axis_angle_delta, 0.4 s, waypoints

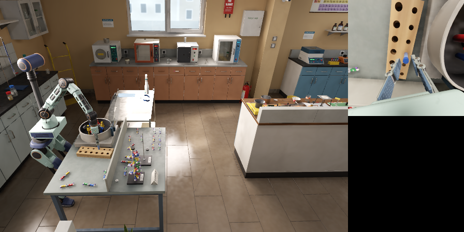R 482 -128 126, 1 0 -100, -33 95 0, 36. Base. Camera 1115 -1753 1351, 4 86 -51, 100 -4 1

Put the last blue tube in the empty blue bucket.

rotation: 0.09 -0.17 0.98 0.7; gripper: 1.5
base: 0.0 0.0 0.0
